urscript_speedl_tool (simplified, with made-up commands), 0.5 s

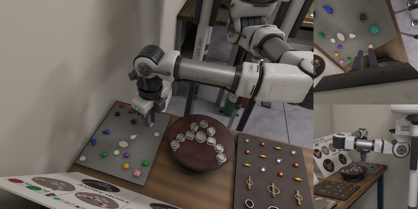R -17 501 424, -1 100 0, 62 1 79, 17. Camera 590, 1 71 71, 100 -1 0

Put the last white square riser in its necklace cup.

speedl(in_tool([-0.198, 0.063, -0.027, 0.00, 0.00, -0.54]), a=5)
rq_move(222)
